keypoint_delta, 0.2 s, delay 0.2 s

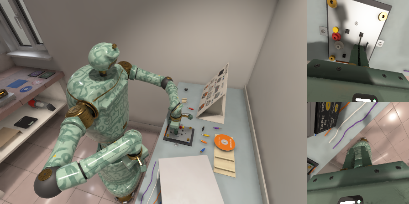R -111 723 398, 0 100 1, -74 0 -67, 18. L 104 815 689, 4 100 -1, -31 0 -95, 3. Base. Camera 857, -3 63 78, 100 5 0

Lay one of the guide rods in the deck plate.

R500500500 L500502500499501504496501496 B500500500
